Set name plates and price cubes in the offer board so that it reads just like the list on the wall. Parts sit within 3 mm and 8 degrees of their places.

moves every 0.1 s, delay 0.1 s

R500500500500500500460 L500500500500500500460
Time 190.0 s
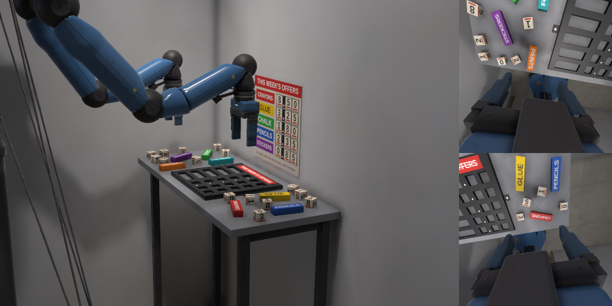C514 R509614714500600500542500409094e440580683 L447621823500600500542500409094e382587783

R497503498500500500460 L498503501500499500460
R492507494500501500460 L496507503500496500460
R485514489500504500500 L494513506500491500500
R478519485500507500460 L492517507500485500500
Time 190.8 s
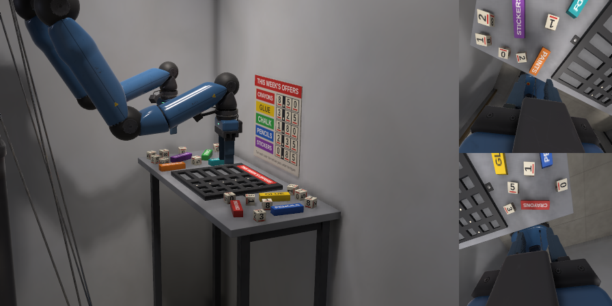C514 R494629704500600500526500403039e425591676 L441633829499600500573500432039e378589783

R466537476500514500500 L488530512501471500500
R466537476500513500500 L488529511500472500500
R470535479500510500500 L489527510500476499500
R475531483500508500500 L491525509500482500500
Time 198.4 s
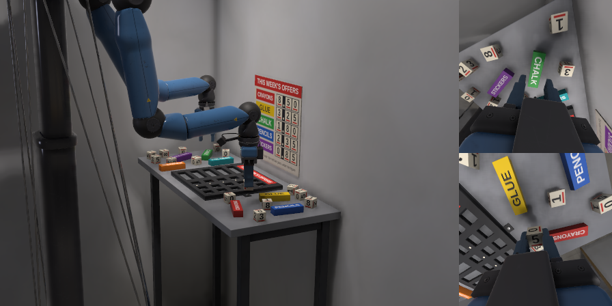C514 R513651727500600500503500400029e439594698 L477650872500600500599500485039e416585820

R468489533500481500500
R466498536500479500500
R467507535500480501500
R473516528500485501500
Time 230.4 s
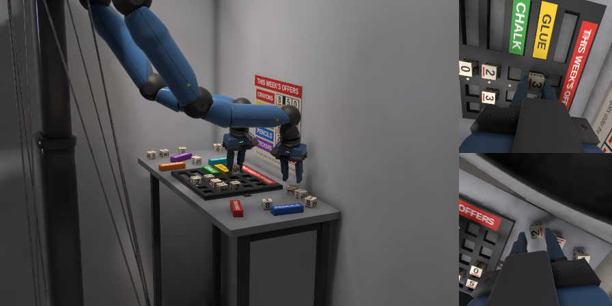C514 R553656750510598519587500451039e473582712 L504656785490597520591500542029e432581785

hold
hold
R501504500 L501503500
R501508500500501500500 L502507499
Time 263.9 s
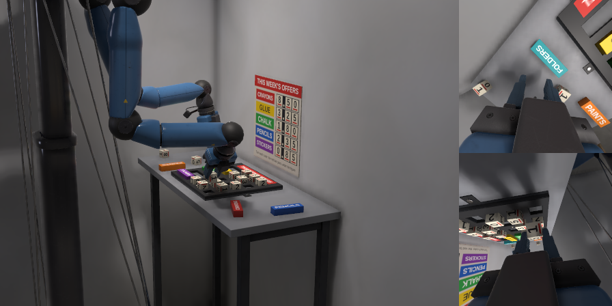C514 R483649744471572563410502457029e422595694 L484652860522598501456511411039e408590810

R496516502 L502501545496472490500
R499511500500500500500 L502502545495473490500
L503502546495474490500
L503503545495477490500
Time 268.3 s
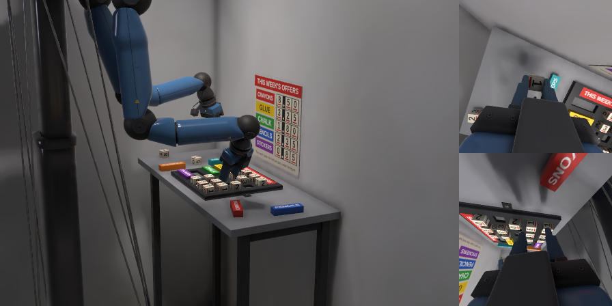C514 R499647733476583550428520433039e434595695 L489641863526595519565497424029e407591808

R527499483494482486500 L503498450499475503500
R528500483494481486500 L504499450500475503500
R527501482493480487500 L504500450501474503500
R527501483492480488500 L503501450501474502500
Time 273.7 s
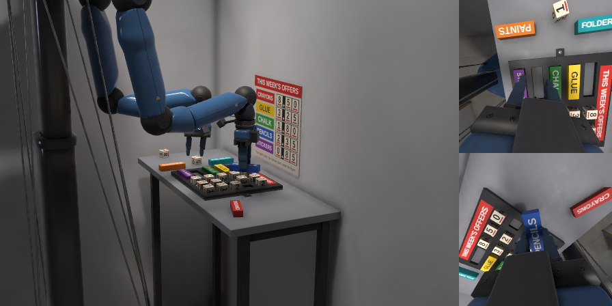C514 R509642748500600500466500406029e443593704 L466646805489597523599508514039e392595792

R464502545500524500500 L467498528493511499500
R464503545500524500500 L468498528493512499500
R464504544501523501500 L468499528493512499500
R464506545501522501500 L468499528494511498500
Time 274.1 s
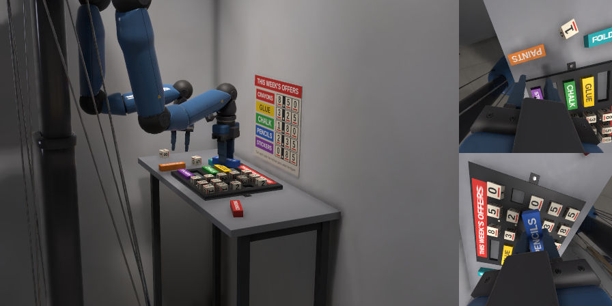C514 R494643767500600499435500424029e441593709 L451645817494599513600506496039e377595791

R464509546501522500500 L469499527494510498500
R464512545501521500500 L471500525495510498500
R467516541501516500500 L474500522496508499500
R473521534501510501500 L479500518497506499500
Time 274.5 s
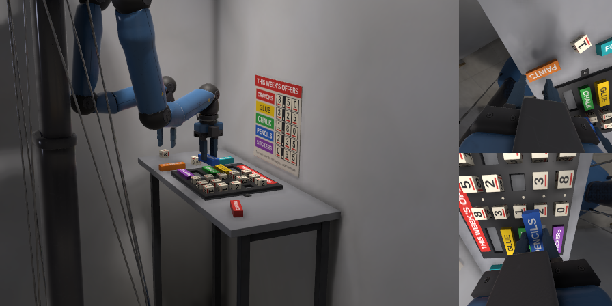C514 R479647787500600500414500449029e441591717 L438645829499600503598502479039e371594785

R482523523501505501500 L484500514498504500500
R492522510 L488500511
R499516502501501500500 L493500506
L497500502
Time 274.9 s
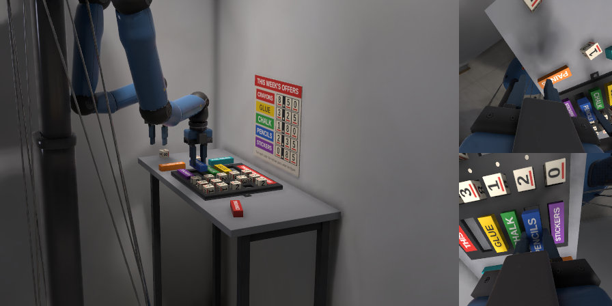C514 R471656798499600500409500458029e441589724 L430645836500600499596500473039e372594782

R500501500500500500500
hold
hold
R500503500
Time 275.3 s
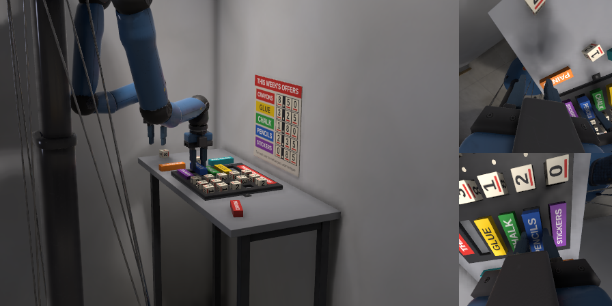C514 R471658798499600500409500458029e441589724 L429645837500600500596500473039e372594782

R499506499499500499500
R499508499
R500508500
R500507500
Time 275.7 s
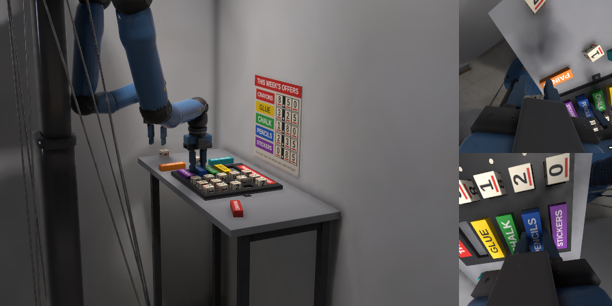C514 R470661797500600499409500458029e441589724 L429645837500600500596500473039e372594782

R500505500
hold
hold
R500500500500500500510
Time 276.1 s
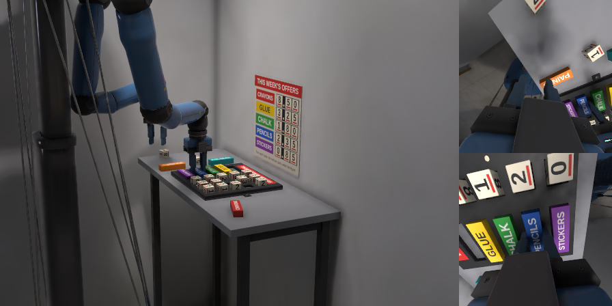C514 R470663797500600500409500458029e441589725 L429645837500600500596500473039e372594782

hold
hold
hold
R500499500 L500499501
R500493500 L501497506
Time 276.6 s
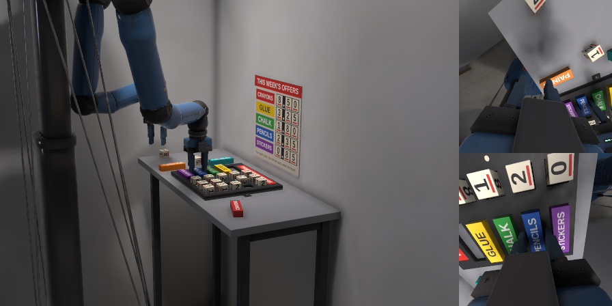C514 R470663797500600500409500458039e441589725 L429645837500600500596500473039e372594782

R500485500 L503495513
R499477503 L505493522
R498473508501499501500 L507490529
R496475521505496504500 L508487538
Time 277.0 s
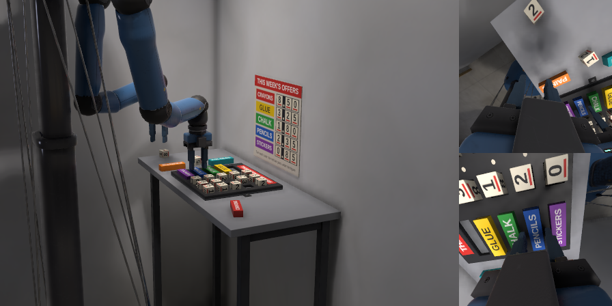C514 R470657798500600500409500458039e441589724 L431643843500600500596500473039e376594785

R493479533509494507500 L510484545500500499500
R491483542512492510500 L510484547
R490487546515491512500 L510485546
R489489547516491512500 L508487539
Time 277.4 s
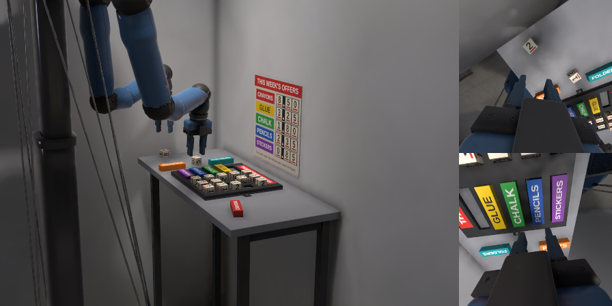C514 R468647811490599512413498450039e443587730 L435637861501600499596499473039e388595798

R489490546517491511500 L507488531
R491492541516492509500 L505491522
R492494535513493507500 L503494514
R493495527509496505500 L501497507
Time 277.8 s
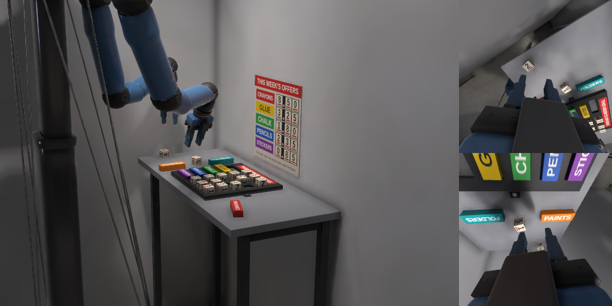C514 R464643831472591532421498438039e448581739 L439632875501600499596499473039e396592811

R495497519506498503500
R498499509
hold
R500500500
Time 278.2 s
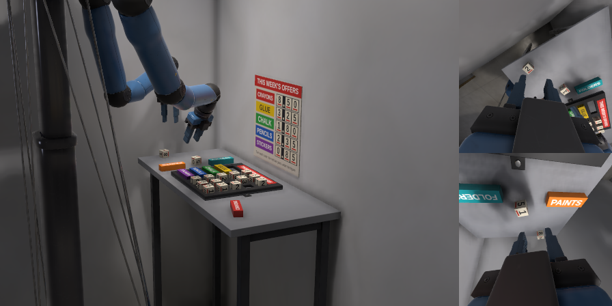C514 R462642840466586539424500435039e450577745 L439631877501600500596499473039e396592812

hold
hold
hold
B505500500
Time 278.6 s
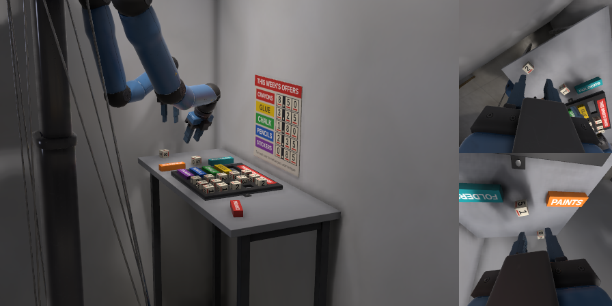C514 R462642840466586539424500435039e450577745 L439631877501600500596499473039e396592812

B513500500
R501500500 B519499500
B518499500
B513500500
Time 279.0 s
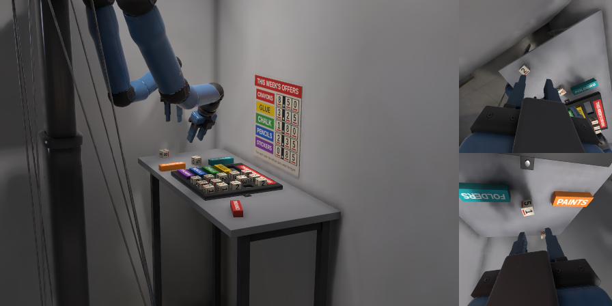C514 R467642842467586539424500435039e455577746 L444631879501600500596499473039e401592814

hold
hold
hold
hold
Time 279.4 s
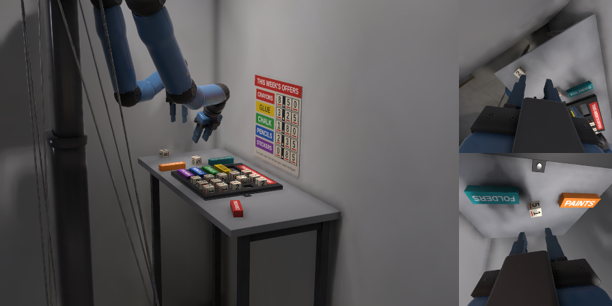C514 R470642844466586539424500435039e458577748 L447632881500600500596500473039e404592815

hold
hold
hold
hold
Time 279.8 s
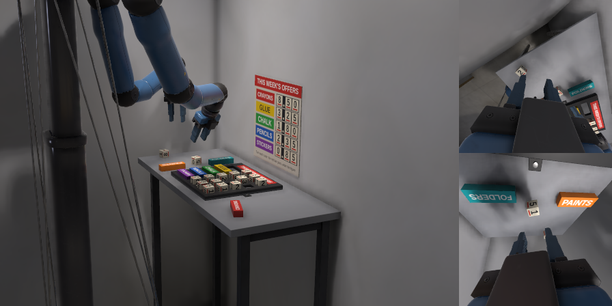C514 R469642843466586539424500435039e457577748 L446631880501600500596499473039e403592815

hold
hold
R499500499 L499500499
R500507500e500508500 L500507500e500508500
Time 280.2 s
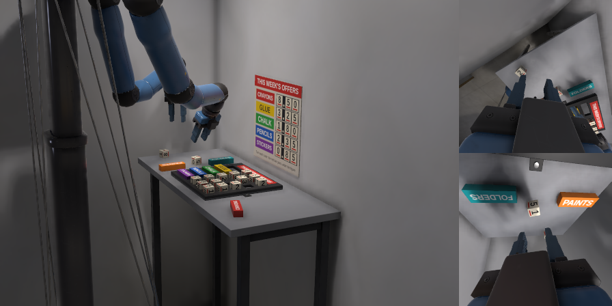C514 R469642843467586539424500435039e458577748 L446631880501600500596499473039e404592815

R501516500e500517500 L501516500e500517500
R501523500e500521500 L501522500e500521500
R501523501e500520501 L501523501e500521500
R500520500e500521500 L499520500e500521500
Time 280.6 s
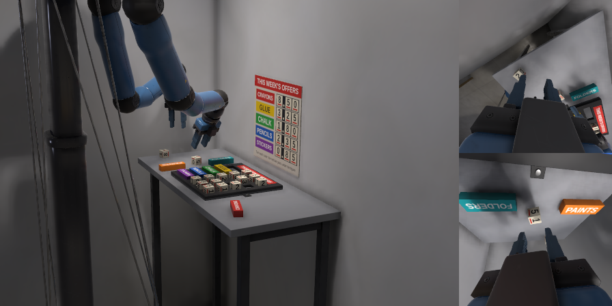C514 R469650843466586539424500435039e458583748 L446639880500600500596499473039e404598815

R499513499e500518499 L499513500e500517501
hold
hold
hold
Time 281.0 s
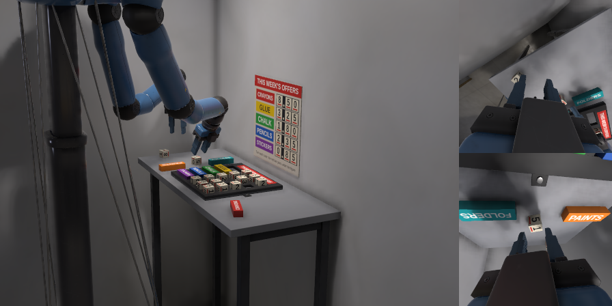C514 R469654843466586539424500435039e458590748 L446644881501600500596499473039e404605815

R500500500
hold
R499501500
R498504500500501500500
R497508500
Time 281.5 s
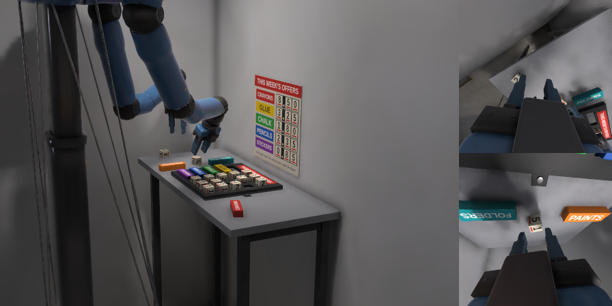C514 R469655843467586539424500435039e458590748 L446644881501600500596499473039e404604815

R498513500
R500516500
R500516500
R500513500
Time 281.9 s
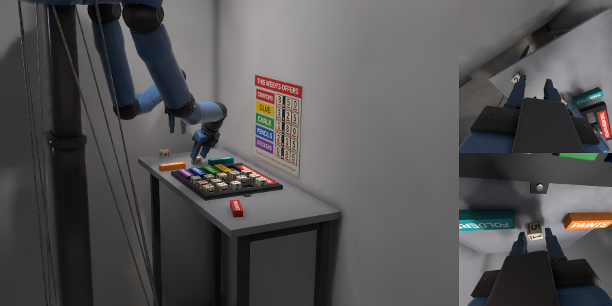C514 R468661843467586539424500435039e458589749 L446644880501600500596499473039e404604815

R500510500
R500506500
R500502500
hold
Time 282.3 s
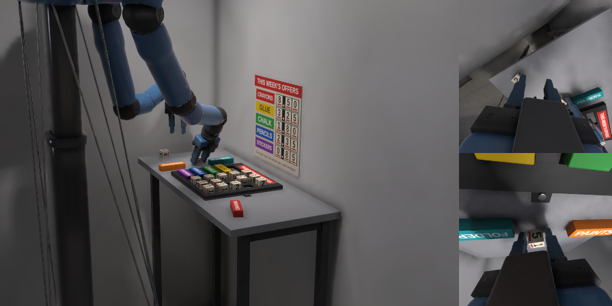C514 R468665843467586539424500436039e459587751 L446644881501600500596499473039e404604815

hold
hold
R500500499500501500485
hold
hold
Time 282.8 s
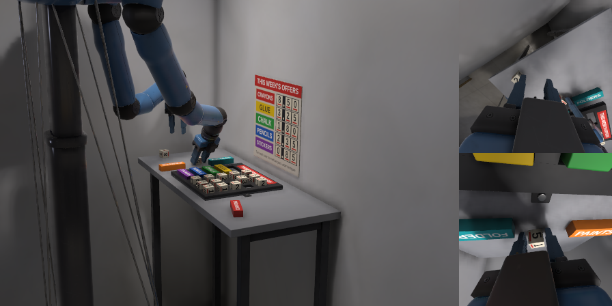C514 R468665843467586540423500436039e458587750 L446644881501600500596499473039e404604815

R500500500
hold
R500495500 L499500499501502501500
R500488500 L497500498502505501500
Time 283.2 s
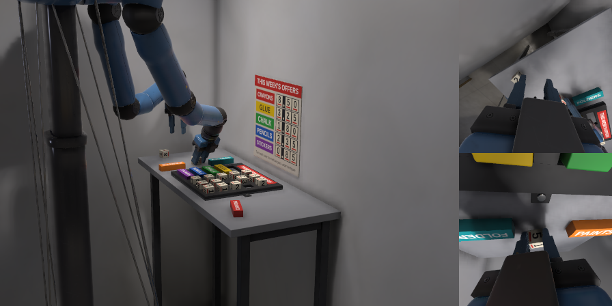C514 R468664843467586540423500436029e458587750 L446644880500600500596500473039e404604815

R500479499 L496501497503509503500
R501472496500499500500 L496501497504513505500
R507471488503495498500 L496501497506518507500
R514475478506489496500 L496501496507523508500
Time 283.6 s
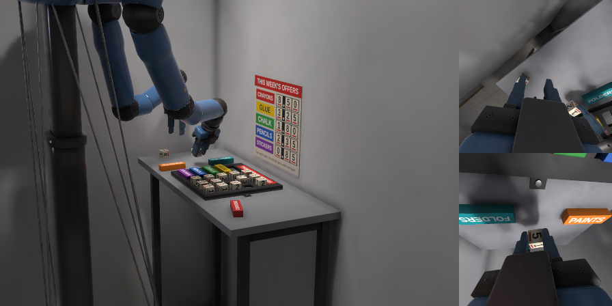C514 R469654842467586540424501435029e457590747 L445644880495600506590507458039e403605813

R519481472511483492500 L495502495507526510500
R522487469515477489500 L495502496507527512500
R522491468517473487500 L495502496506527514500
R521492470517472486500 L495502496505527515500
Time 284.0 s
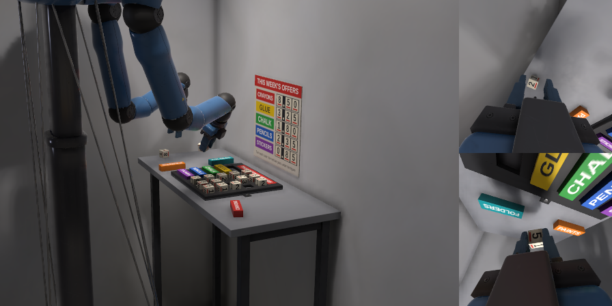C514 R477647830467582546447524419029e457597735 L443645878484597520565526428039e401606807

R520494471518473485500 L495502497504526516500
R520495471518473484500 L494503497503526517500
R519495471518473483500 L494503496502525518500
R518495472519474482500 L495502496502524519500
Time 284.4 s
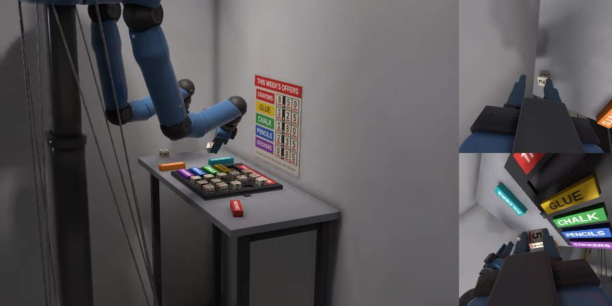C514 R486644816466577554492554416029e456601724 L440646876472589535523541412039e399607803

R518497471519474481500 L495503497501524520500
R518497471519474481500 L495503497500523521500
R517497471519475480500 L495503496499522521500
R517498471519476479500 L495503496499522522500
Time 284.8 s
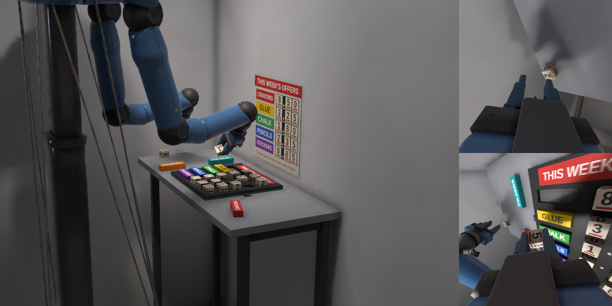C514 R494642803465571561539571441029e455604715 L438648875461578548477543412039e397607800

R517499471519476478500 L494504496498521523500
R516499469519477478500 L494504497497519524500
R516500469519478478500 L495505497497517523500
R516501468519478477500 L496505496497515522500
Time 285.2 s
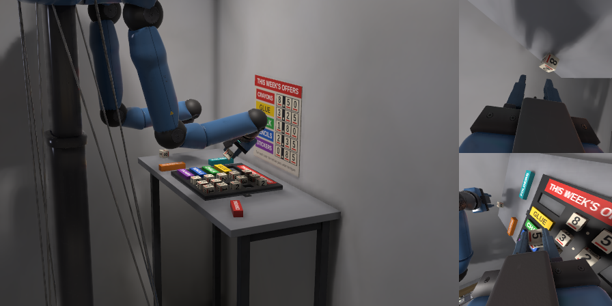C514 R501642790465564569576562482029e453605709 L436649873452564560439525425039e395607798

R517503468519479476500 L495505497497512519500
R517504467519480476500 L495506497497510516500
R516506466518481477500 L496507497498506511500
R517509465517483477500 L497508498499503505500
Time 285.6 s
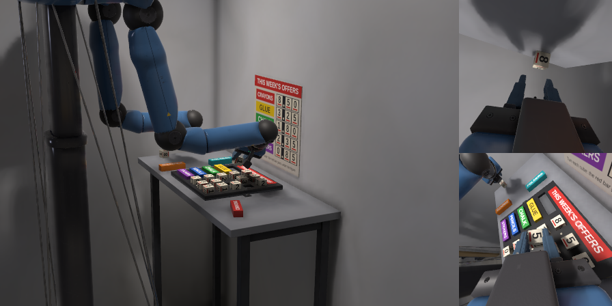C514 R508643775464556575593530522029e454606705 L434652872447553566423503436039e394607797

R517514468514487481500 L499506499
R515519472509491488500
R510522482504495494500 L500500500500500500500
R504521493
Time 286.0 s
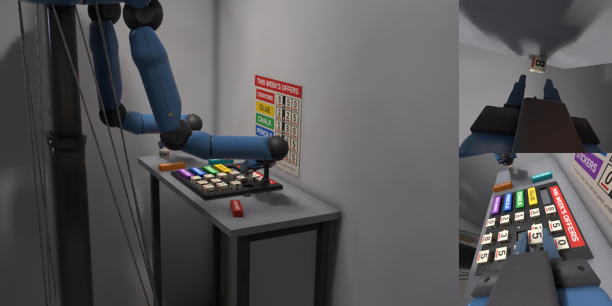C514 R515650761464551578591502541029e458605702 L433654872447552567422500438039e394607797

R500514500
hold
R500500500500500499500
hold
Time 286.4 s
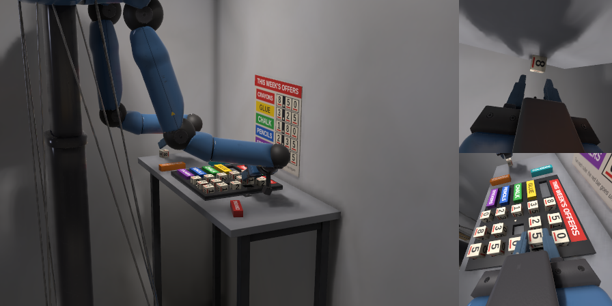C514 R515655761464551578591501542029e460604702 L433654872447551567422500438039e394607797

L500500500
R500502500 L500503500
R500505500 L499508500
R500507500 L499514501
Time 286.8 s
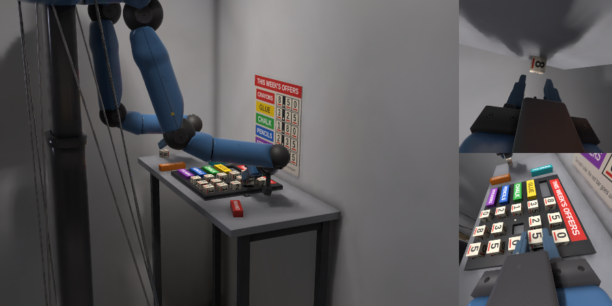C514 R515656761464551578591500542029e460604702 L433655872447551567422500438039e394607797

R500508499500500499500 L500518501
R500508499 L500517500
R500507500 L500513499
L500507499
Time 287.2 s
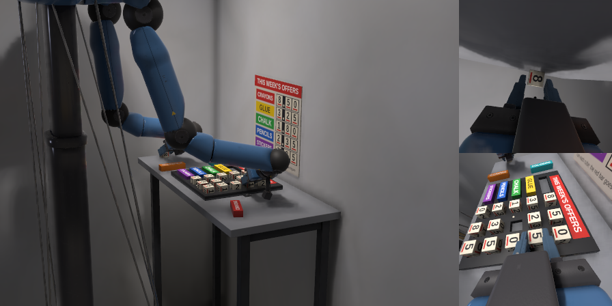C514 R515659761464551578591500542029e461604702 L433662872446551567422500438039e396607798

R499501500
hold
hold
R500499500500500500510 L500500500500500500485
hold
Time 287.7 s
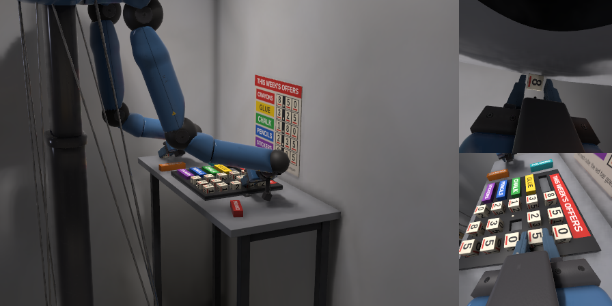C514 R515660761464551578591500542029e461604702 L433663872447551567422500438039e396607798

R500500500
hold
hold
R500496500 L500495500
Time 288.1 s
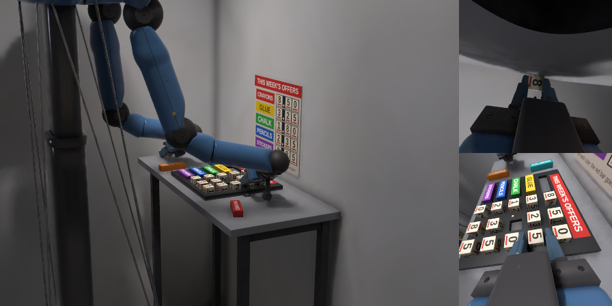C514 R515660761464551578591500542039e461604702 L433664872447551567422500438029e397607799

R500490500 L500488500
R499484499 L503480499
R499478499 L507475496
R498478491497501500500 L520478489501499499500
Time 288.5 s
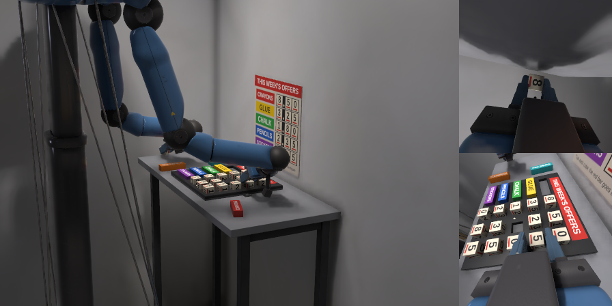C514 R515656761464552578591500542039e460604702 L434659872447552567422500438029e395607798

R496483479494502499500 L535486482502497497500
R495488470490503498500 L546490476504494492500
R494493465486504498500 L550493472506492488500
R494496463483505497500 L550494470508490485500
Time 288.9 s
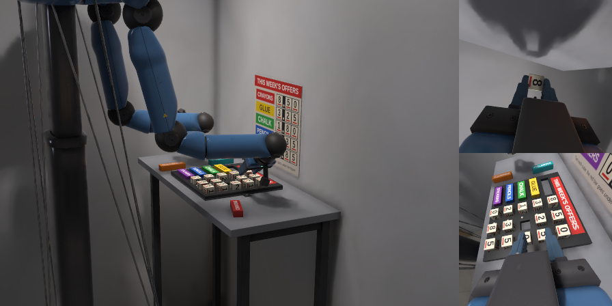C514 R513648753468559574592502539039e453606700 L447651864447553567425507434029e403606800

R493497462482506496500 L548495469509488483500
R492498461481507495500 L547496469509487481500
R492500461481507495500 L545496469509486480500
R492503461481507495500 L543497468510485479500
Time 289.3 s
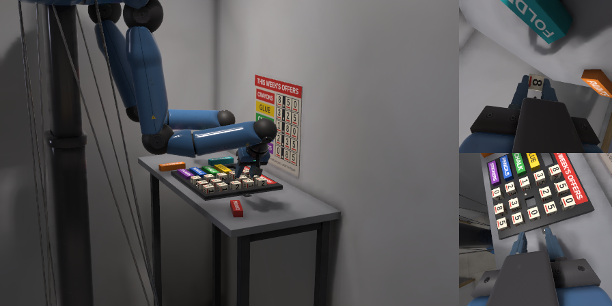C514 R510647736478579558596506529039e443607698 L468649850450557565442533426029e420603800

R493504461481507494500 L541497467510484479500
R493506461483507494500 L539497467510483478500
R493509462484507494500 L537498467510483478500
R494512467487506495500 L534498467510482477500
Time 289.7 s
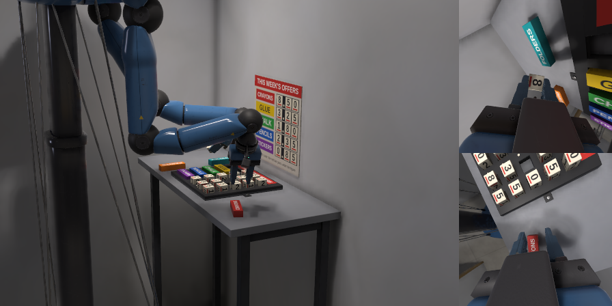C514 R507648719490593536599504516039e434607698 L486648836454563563475559423029e435596797

R495514473490505496500 L532498466510480476500
R496515481494503497500 L529499465509479476500
R498514489 L526499465509478476500
R499510495499500500500 L523499465509477476500
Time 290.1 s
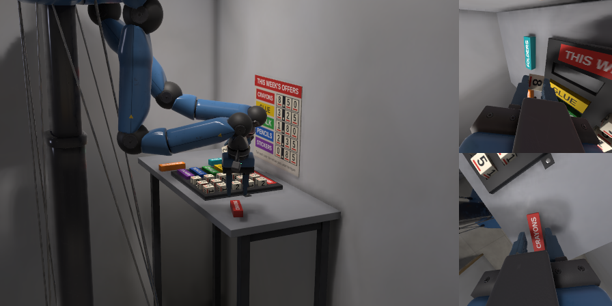C514 R504654707498597523600500508039e426607699 L500647820459569560520571432029e446589791

L521499464509476476500
R500500500 L517499464509475476500
L513500464509475476500
L509501463508474476500
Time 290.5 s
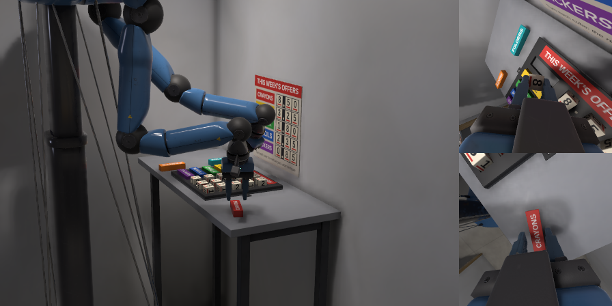C514 R504656706498598522600500508039e426607699 L509647804465575556566562458029e453582785

L505501462508473475500
L500501462507472476500
L495502462506472477500
L490504462506472478500
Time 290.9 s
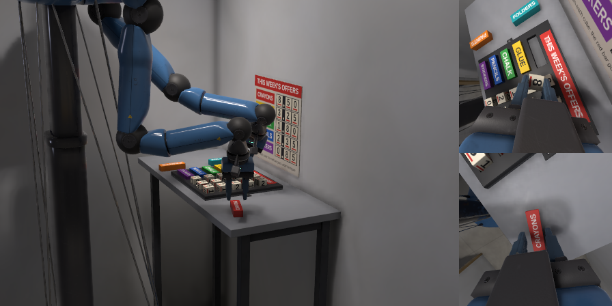C514 R504656706498598522600500508039e426607699 L511647787472581552594535497029e453581778

L483505463505473480500
L478507466503479484500
L475511470502486489500
L481514481502492495500
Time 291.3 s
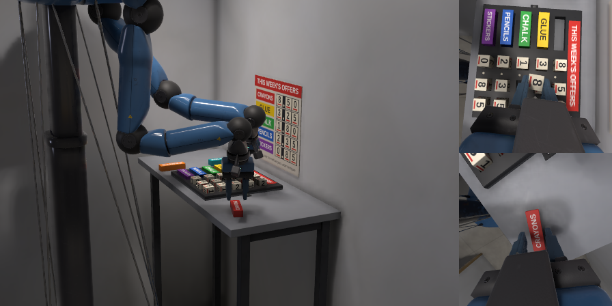C514 R504656706498598522600500508039e426607699 L504650771478585548594505535029e444587774

L491517492
L498513498499499500500
hold
L501501501
